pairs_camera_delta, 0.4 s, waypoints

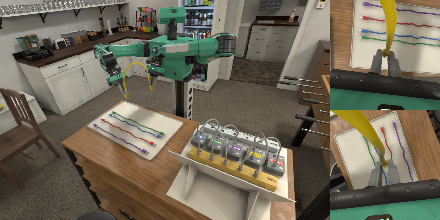R -234 -90 972, 36 89 27, -69 45 -57, 14. L -82 -147 1035, -22 94 24, -79 -32 52, 14. Base. Camera 775, -5 -82 -57

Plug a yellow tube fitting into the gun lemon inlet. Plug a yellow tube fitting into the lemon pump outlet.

R: position x=+37 y=-23 z=-26 rotation rx=-8.6 ry=+6.7 rz=-6.3 grip=-14 | L: position x=-38 y=-3 z=-49 rotation rx=-11.5 ry=-14.5 rz=-2.5 grip=-14 | base forward=+0 left=+0 turn_left=+0.0
